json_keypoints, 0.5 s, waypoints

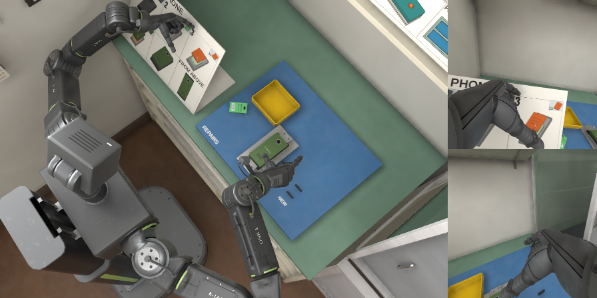R 504 -198 260, 58 49 -65, 72 -69 12, 61, tips 13 -11 103, 13 89 104, 5 37 63, -8 34 56, -18 33 50. L 509 282 254, 23 -75 -62, -95 -32 4, 61, tips 13 11 103, 13 -89 104, 5 -37 63, -9 -33 56, -18 -32 50. Base. Camera 173 -396 1448, 17 25 -95, 79 -61 -2
{"right": {"points": [433.9, -257.0, 337.5, 474.6, -169.9, 255.1, 532.4, -225.4, 264.4], "thumb": [12.7, -10.6, 103.2], "index": [13.0, 88.8, 103.9], "middle": [4.7, 36.6, 62.6], "ring": [-8.5, 33.7, 55.5], "little": [-18.1, 32.6, 49.9]}, "left": {"points": [481.1, 371.5, 329.1, 470.6, 269.0, 255.6, 546.9, 294.9, 252.7], "thumb": [12.7, 10.6, 103.2], "index": [12.7, -88.6, 103.6], "middle": [4.7, -36.6, 62.5], "ring": [-8.5, -33.4, 56.2], "little": [-18.1, -32.5, 50.4]}, "base": [0.0, 0.0, 0.000]}

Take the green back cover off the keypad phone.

{"right": {"points": [433.2, -256.5, 337.8, 474.0, -169.5, 255.4, 531.7, -225.0, 264.9], "thumb": [12.5, -10.3, 103.3], "index": [13.8, 89.0, 104.3], "middle": [4.7, 36.6, 62.5], "ring": [-8.6, 33.4, 55.1], "little": [-18.1, 32.1, 50.9]}, "left": {"points": [480.8, 371.9, 329.0, 470.4, 269.4, 255.5, 546.7, 295.3, 252.7], "thumb": [12.7, 10.3, 103.3], "index": [12.2, -89.9, 103.3], "middle": [4.7, -36.6, 62.4], "ring": [-8.5, -33.5, 56.0], "little": [-17.9, -32.5, 50.3]}, "base": [6.7, -3.8, 0.013]}
